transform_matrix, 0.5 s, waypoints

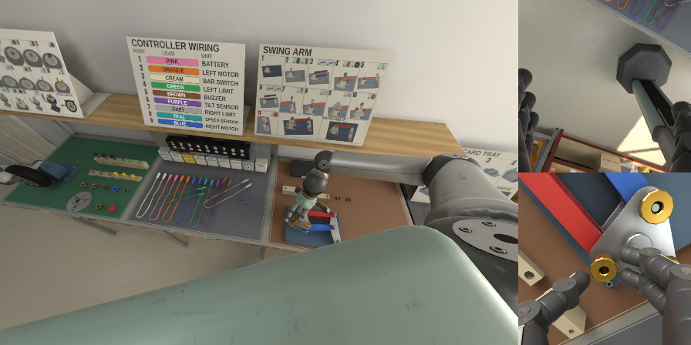R 378 -277 891, -1 0 -100, -61 79 0, 27, tips 0 -23 145, 23 21 146, 0 21 147, -23 99 132. L 361 428 1402, 0 0 -100, 0 -100 0, 126, tips 0 76 145, 23 -74 147, 0 -74 147, -23 -74 147. Base. Head -13 56. Camera 123 -16 1638, 54 -13 -83, -22 -97 0
right matrix: -0.790 -0.614 -0.007 0.378 -0.614 0.790 -0.004 -0.277 0.008 0.001 -1.000 0.891; gripper: 0.027; thumb: 0.000 -0.023 0.145; index: 0.023 0.021 0.146; middle: 0.000 0.021 0.147; ring: -0.023 0.099 0.132
left matrix: 1.000 0.001 -0.002 0.361 0.001 -1.000 -0.001 0.428 -0.002 0.001 -1.000 1.402; gripper: 0.126; thumb: 0.000 0.076 0.145; index: 0.023 -0.074 0.147; middle: 0.000 -0.074 0.147; ring: -0.023 -0.074 0.147
base: 0.000 0.000 0.000
head: -0.227 0.976

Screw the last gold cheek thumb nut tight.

right matrix: -0.792 -0.610 0.001 0.378 -0.610 0.792 0.002 -0.278 -0.002 0.001 -1.000 0.890; gripper: 0.017; thumb: 0.000 -0.019 0.145; index: 0.023 0.016 0.147; middle: 0.000 0.016 0.147; ring: -0.023 0.103 0.128
left matrix: 1.000 0.001 -0.002 0.361 0.001 -1.000 -0.002 0.428 -0.002 0.002 -1.000 1.402
head: -0.225 0.976
